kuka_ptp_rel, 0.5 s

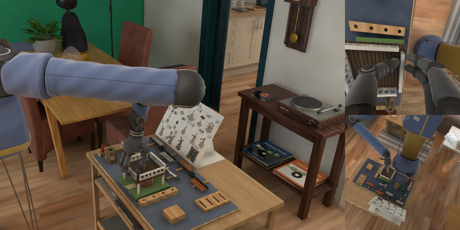R joints 89 41 -118 119 -65 -9 -13, 571 -196 143, -8 2 -100, -100 4 8, 14, tips 0 -19 176, 15 18 178, -15 18 178. Torso joints 924. Base. Camera -174 -1420 1126, 55 71 -44, 80 -60 4

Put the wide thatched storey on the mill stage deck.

PTP_REL {A1 1.97, A2 0.70, A3 1.17, A4 1.87, A5 -1.85, A6 1.68, A7 1.37}
GRIP(15.5)
